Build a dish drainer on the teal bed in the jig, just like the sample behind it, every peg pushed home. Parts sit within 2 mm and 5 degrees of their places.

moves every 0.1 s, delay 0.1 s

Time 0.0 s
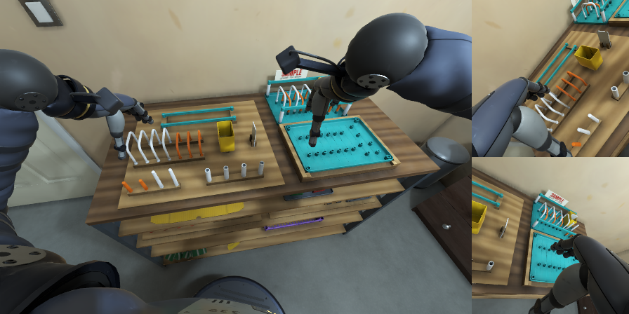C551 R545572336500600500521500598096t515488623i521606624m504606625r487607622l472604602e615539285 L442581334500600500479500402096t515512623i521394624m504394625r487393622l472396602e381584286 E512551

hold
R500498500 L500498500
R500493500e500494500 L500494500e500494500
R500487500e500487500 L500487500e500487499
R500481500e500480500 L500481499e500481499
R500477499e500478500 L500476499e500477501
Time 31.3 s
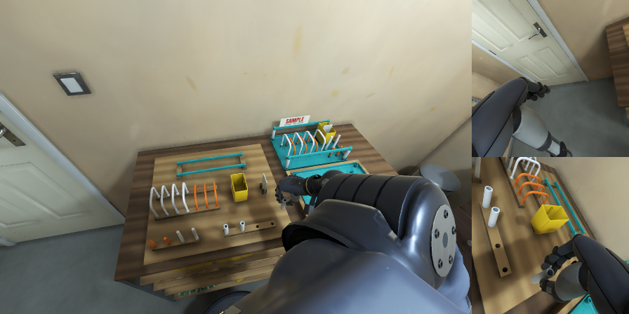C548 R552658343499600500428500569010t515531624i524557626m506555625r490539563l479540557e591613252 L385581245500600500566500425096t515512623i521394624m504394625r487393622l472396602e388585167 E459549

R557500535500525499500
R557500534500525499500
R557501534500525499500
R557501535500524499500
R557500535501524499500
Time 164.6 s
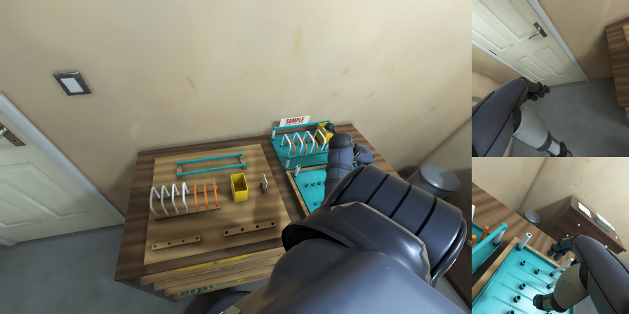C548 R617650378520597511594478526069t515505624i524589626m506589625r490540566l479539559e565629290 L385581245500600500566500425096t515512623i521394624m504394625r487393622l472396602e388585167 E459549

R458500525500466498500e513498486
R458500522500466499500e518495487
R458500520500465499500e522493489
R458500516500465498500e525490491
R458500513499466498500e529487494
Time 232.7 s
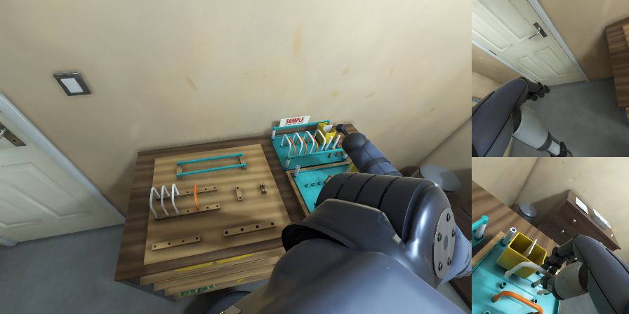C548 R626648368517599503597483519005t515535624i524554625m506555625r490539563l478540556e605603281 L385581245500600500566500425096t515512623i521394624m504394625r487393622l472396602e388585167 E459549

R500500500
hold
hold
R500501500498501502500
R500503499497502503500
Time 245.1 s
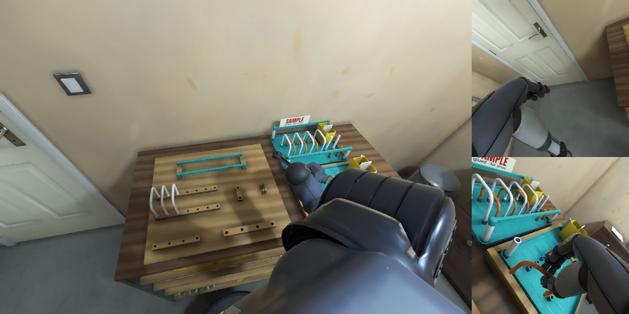C548 R574656360514598511582482555005t515536624i524557625m507555626r491538563l479540556e576625266 L385581245500600500566500425096t515512623i521394624m504394625r487393622l472396602e388585167 E459549

R532503502498525500500
R520503500499516500500
R510501500499509500500
R504501499
hold
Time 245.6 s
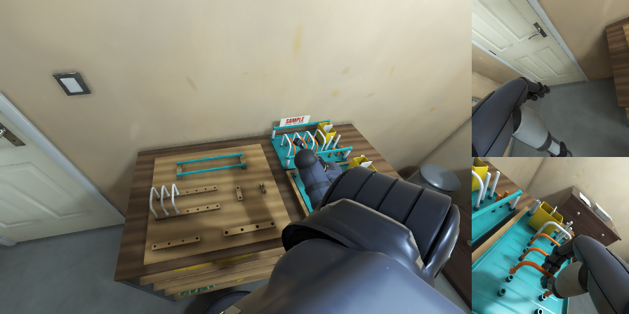C548 R589657361517599504597483519005t515536624i524557625m507555626r491538563l479540556e571628275 L385581245500600500566500425096t515512623i521394624m504394625r487393622l472396602e388585167 E459549

hold
hold
hold
R499500500
hold
R499500500
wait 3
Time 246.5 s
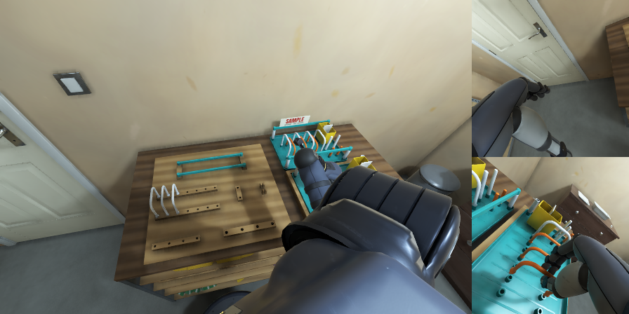C548 R589657361517599503597483519005t515536624i524557625m507555626r491538563l479540556e571628275 L385581245500600500566500425096t515512623i521394624m504394625r487393622l472396602e388585167 E459549

R501503499498499500500
R502505498497498500500
R502504498497498500500
R502503498497498500500
R501505499
R501506500
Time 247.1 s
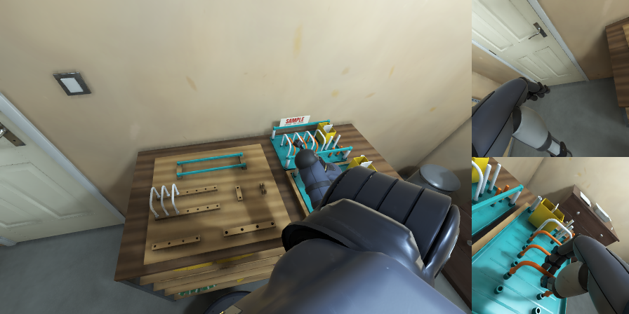C548 R589659360516599499596484523005t515536624i524557625m507555626r491538563l479540556e572628275 L385581245500600500566500425096t515512623i521394624m504394625r487393622l472396602e388585167 E459549

R500507500
R500507500
R500507500
R500506500
R500505500
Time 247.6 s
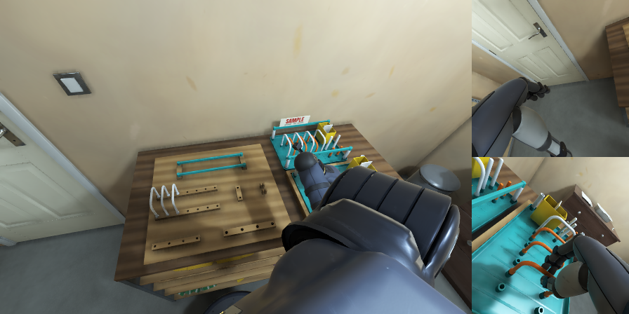C548 R590663360517599499596484523005t515536624i524557625m507555626r491538563l479540556e571628275 L385581245500600500566500425096t515512623i521394624m504394625r487393622l472396602e388585167 E459549

R500504500
hold
R500501500r500499500
hold
hold
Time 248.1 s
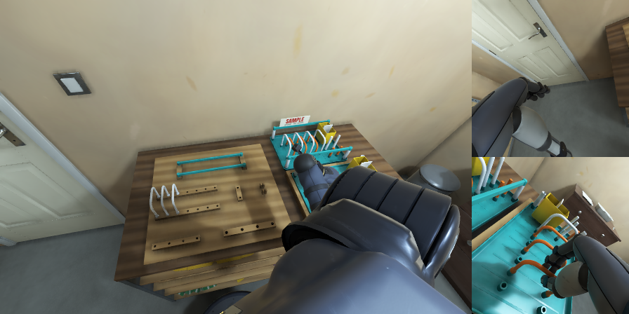C548 R590664360517599499596484523003t515537624i523556625m507555626r491537563l479540556e571628274 L385581245500600500566500425096t515512623i521394624m504394625r487393622l472396602e388585167 E459549

Rt500501500m500499500
Rt500499500m500501500r500501500
Rt500498500i500502500m500502500
Rt500497500i500503500m500503500
Rt500496500i500505500m500504500
Rt500495500i500505500m500508499r500501501l500500501
Rm500506499l500500502
Rm499504500
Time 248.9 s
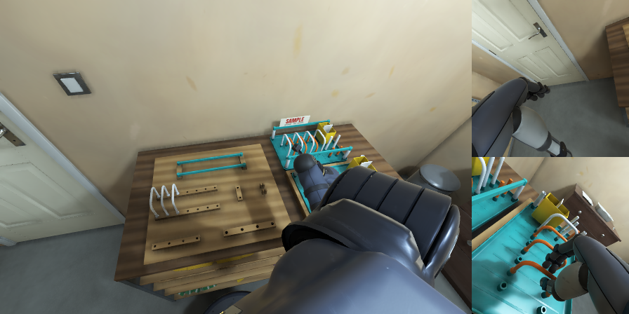C548 R590664360517599499596484523016t515531624i523562625m507563625r491539564l479540557e571628274 L385581245500600500566500425096t515512623i521394624m504394625r487393622l472396602e388585167 E459549

Rr499501501l500500502
hold
Ri500501501r500501501
Rr500501501
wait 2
R500494500
R499487500
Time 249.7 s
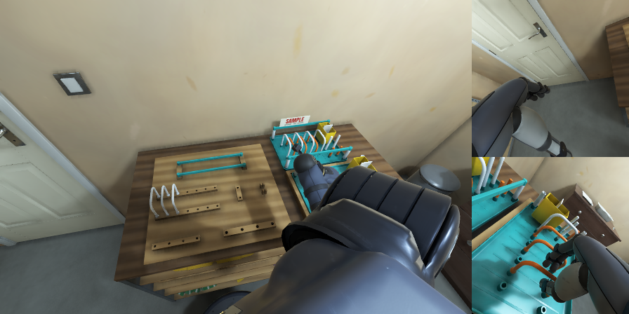C548 R590664360517599499596484523018t515531624i523564626m506564626r490540566l478540559e571628274 L385581245500600500566500425096t515512623i521394624m504394625r487393622l472396602e388585167 E459549

R497481500500498500500e506497502
R492479499500496500500e507496500
R482485498500489500500e506497494
R470494497500481500500e506498487
R457499496499474500500e508497482
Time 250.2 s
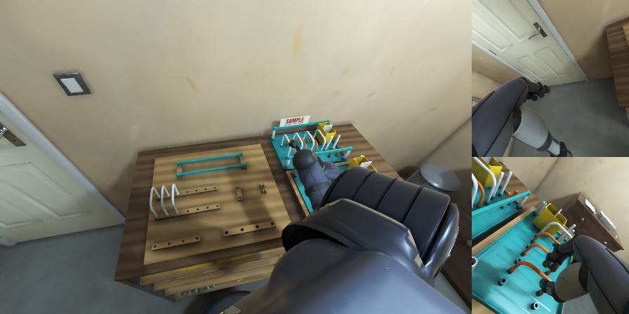C548 R584656359517599501593484534018t515531624i523564626m506564626r490540566l478540559e573627274 L385581245500600500566500425096t515512623i521394624m504394625r487393622l472396602e388585167 E459549

R449499496499470500500e510494483
R446499495500467500500e512492485
R445500495500466501500e514492489
R445500496500466501500e515492496
R445499496499466501500e515492502
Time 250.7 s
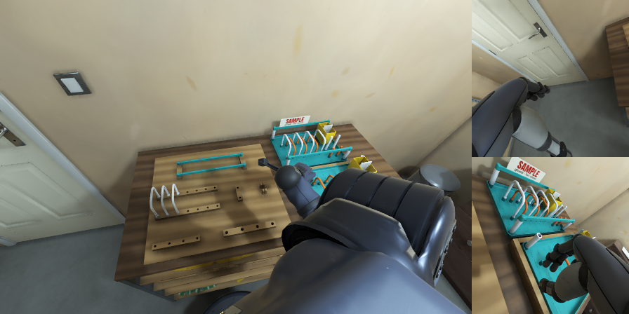C548 R556655357514599509559484579018t515531624i523564626m506564626r490540566l478540559e579624266 L385581245500600500566500425096t515512623i521394624m504394625r487393622l472396602e388585167 E459549

R445499496499466501500e515492508
R445499496500466502500e515491514
R445500496500466502500e513492520
R445500496499466501500e511493526
R445499497499466501500e508493532
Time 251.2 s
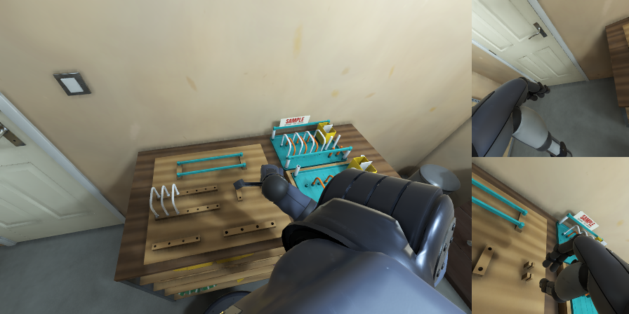C548 R523655355505599515495486599018t515531624i523564626m506564626r490540566l478540559e587620275 L385581245500600500566500425096t515512623i521394624m504394625r487393622l472396602e388585167 E459549

R445499498499466502500e506493537
R445499498499466502500e502493542
R445499497500466502500e498492546
R444499497500466502500
R445499498499466502500
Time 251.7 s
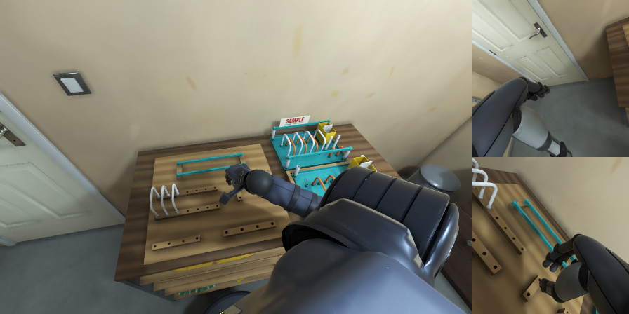C548 R493654353494599513439486578018t515531624i523564626m506564626r490540566l478540559e586616297 L385581245500600500566500425096t515512623i521394624m504394625r487393622l472396602e388585167 E459549

R445498499499466502500
R445499499499466502500
R445499499499466502500
R445498499499467503500
R445498499499467503500
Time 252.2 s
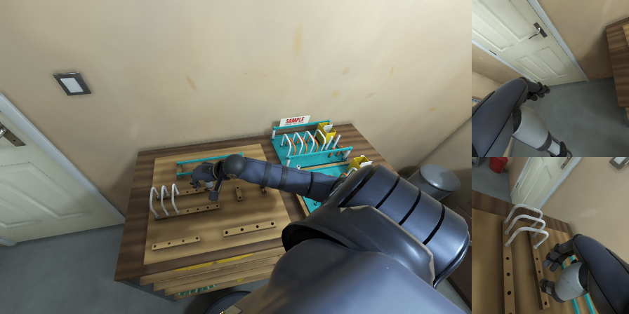C548 R467654351487599506407486533018t515531624i523564626m506564626r490540566l478540559e575612318 L385581245500600500566500425096t515512623i521394624m504394625r487393622l472396602e388585167 E459549

R447498500499468502500
R453497500499472502500
R463497500500478502500
R476498500500486502500
R488498500500493502500
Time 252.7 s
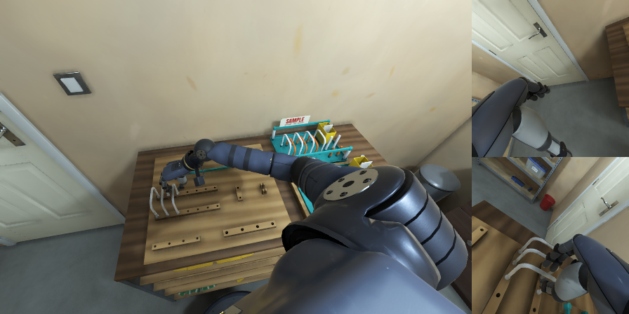C548 R442654350483599498403483483018t515531624i523564626m506564626r490540566l478540559e549608334 L385581245500600500566500425096t515512623i521394624m504394625r487393622l472396602e388585167 E459549

hold
hold
R500500501500500500500
hold
hold
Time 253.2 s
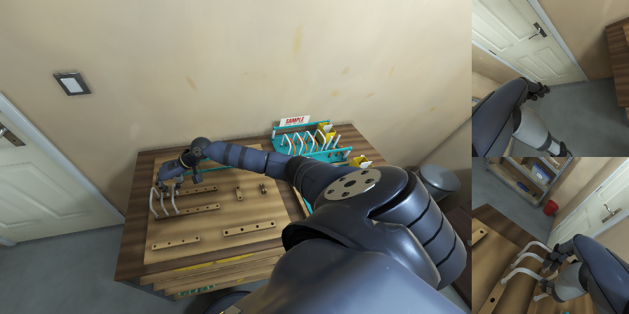C548 R441653350482598497403482481018t515531624i523564626m506564626r490540566l478540559e547608334 L385581245500600500566500425096t515512623i521394624m504394625r487393622l472396602e388585167 E459549

R500506500
R500512500
R501516500499500499500
R500514500
R499509500
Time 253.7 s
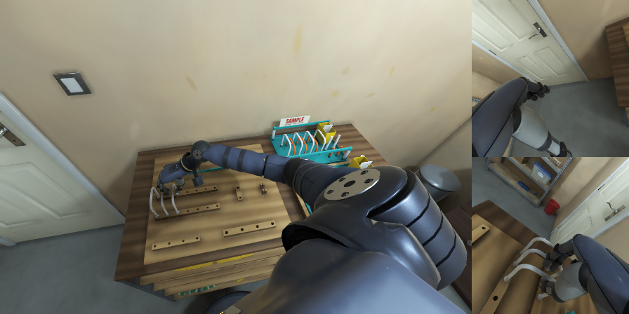C548 R441658350483599496403483481018t515531624i523564626m506564626r490540566l478540559e547609333 L385581245500600500566500425096t515512623i521394624m504394625r487393622l472396602e388585167 E459549

hold
hold
R501499500
Rt500503501i500494500m500495500
Rt500504501
Rt500505500i500493500m500494500
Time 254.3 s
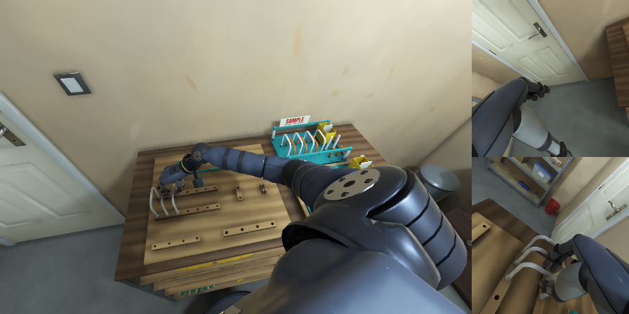C548 R441660350483599496403483481017t515531624i524563626m506563626r490540566l478540559e546609332 L385581245500600500566500425096t515512623i521394624m504394625r487393622l472396602e388585167 E459549

Rt500507499i500493499m500494499
Rt500506499i500493499m500494499
Rt500501500i500497500m500495500
Rt500503499i499498499m500499499
Rm500500499r500500498l500500499
